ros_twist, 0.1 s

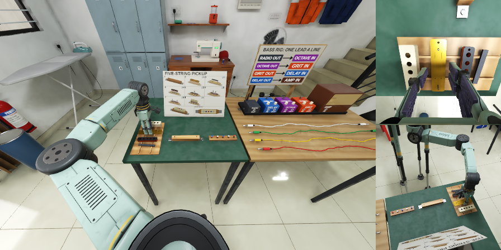R 800 128 39, 0 1 -100, -99 14 0, 47. Base. Camera 239 -13 549, 73 -12 -67, -16 -99 0

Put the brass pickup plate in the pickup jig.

twist: {linear: {x: 0.001, y: -0.003, z: -0.045}, angular: {x: 0.00, y: 0.00, z: 0.00}}
gripper: {position: 0.047}
cmd_vel: {linear: {x: 0.000, y: 0.000}, angular: {z: 0.00}}
